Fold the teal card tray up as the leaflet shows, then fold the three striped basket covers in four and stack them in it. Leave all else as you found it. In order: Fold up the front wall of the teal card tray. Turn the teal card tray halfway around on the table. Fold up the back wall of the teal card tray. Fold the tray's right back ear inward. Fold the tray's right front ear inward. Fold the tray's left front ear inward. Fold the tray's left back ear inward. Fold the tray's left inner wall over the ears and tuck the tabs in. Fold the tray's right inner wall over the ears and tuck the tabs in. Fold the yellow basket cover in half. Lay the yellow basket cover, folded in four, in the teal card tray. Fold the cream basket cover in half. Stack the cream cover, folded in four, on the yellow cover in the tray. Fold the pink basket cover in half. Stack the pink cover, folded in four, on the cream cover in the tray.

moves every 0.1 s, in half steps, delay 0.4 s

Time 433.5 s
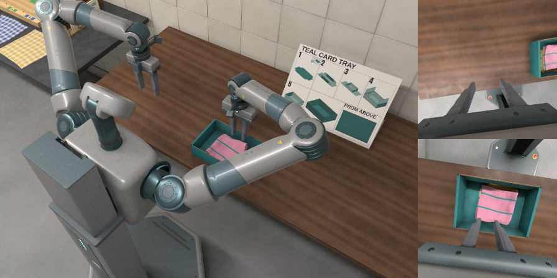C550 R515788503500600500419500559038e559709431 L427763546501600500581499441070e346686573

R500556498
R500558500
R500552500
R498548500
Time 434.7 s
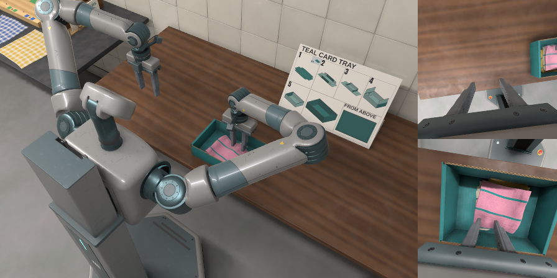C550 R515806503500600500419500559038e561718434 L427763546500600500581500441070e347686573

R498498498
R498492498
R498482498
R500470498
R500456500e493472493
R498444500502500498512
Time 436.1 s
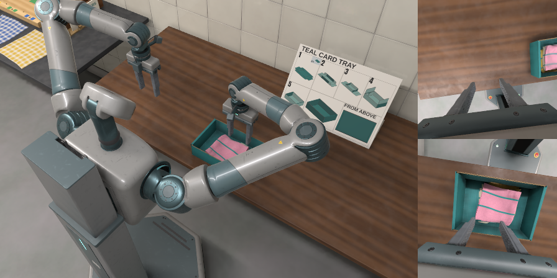C550 R516789503500600500419500559070e559710431 L427763546500600500581500441070e347686573

R514444503
R506472501
hold
hold
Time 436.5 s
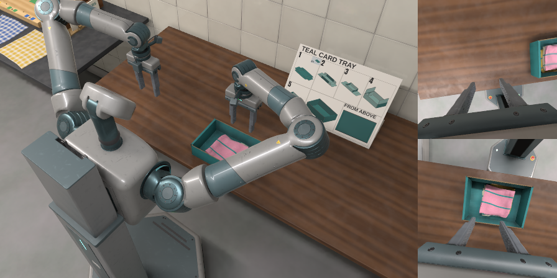C550 R518774504500600500419500559070e556702427 L427763546500600500581500441070e347686573

hold
hold
hold
hold
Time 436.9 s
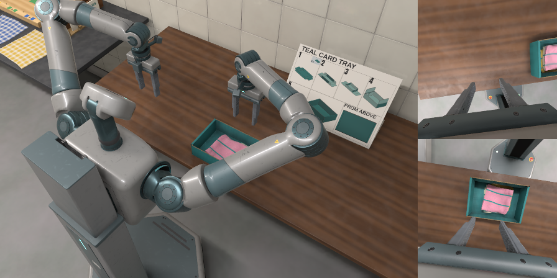C550 R521765505500600500419500559070e555700427 L427763546500600500581500441070e347686573

hold
hold
hold
hold
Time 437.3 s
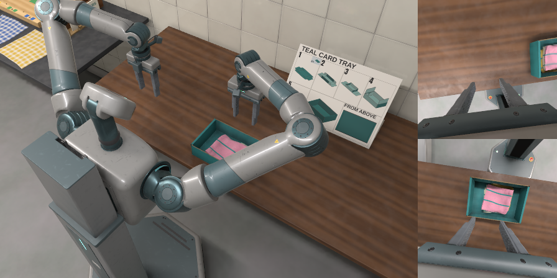C550 R520765505500600500419500559070e555700427 L427763546500600500581500441070e347686573

hold
hold
hold
hold
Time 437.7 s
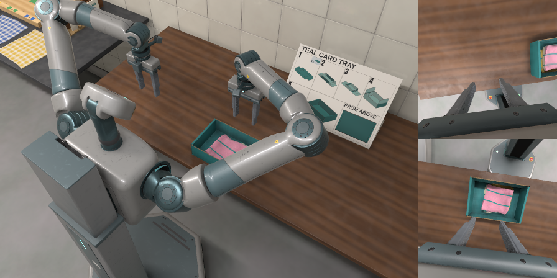C550 R520765505500600500419500559070e555700427 L427763546500600500581500441070e347686573

done
